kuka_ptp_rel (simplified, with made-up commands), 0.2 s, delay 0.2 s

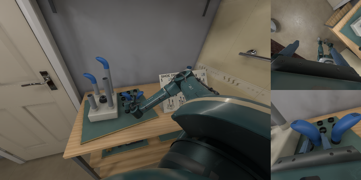R joints 77 58 -123 108 -11 -73 -54, 532 -374 69, 86 -38 -34, -41 -91 -1, 34. L joints -22 143 40 74 136 -105 20, 435 323 496, 0 0 -100, 0 -100 0, 110. Torso joints 466. Base. Head -41 36. Camera 95 -58 548, 61 -53 -58, -66 -75 0

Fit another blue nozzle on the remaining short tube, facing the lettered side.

R: PTP_REL {A1 -1.05, A2 -2.20, A3 -1.52, A4 6.51, A5 -1.33, A6 -8.19, A7 -0.36}
R: GRIP(28.2)
L: PTP_REL {A1 -0.04, A2 -0.02, A3 -0.01, A4 0.09, A5 -0.01, A6 0.09, A7 0.04}
